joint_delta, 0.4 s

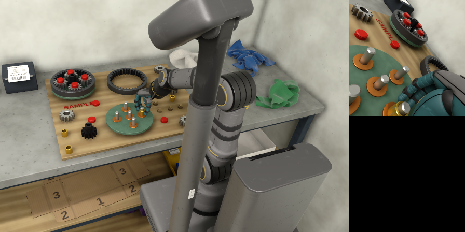R joints -5 -8 3 131 24 23 -29, 428 98 57, -2 5 -100, 95 32 0, 24, tips 13 20 105, 21 58 106, 5 57 105. Torso joints 448. Base. Camera -464 419 814, 69 -35 -63, -38 -92 10

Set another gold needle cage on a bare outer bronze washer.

R503493504495490511512506t500497500i499503499m500503500 B500500500
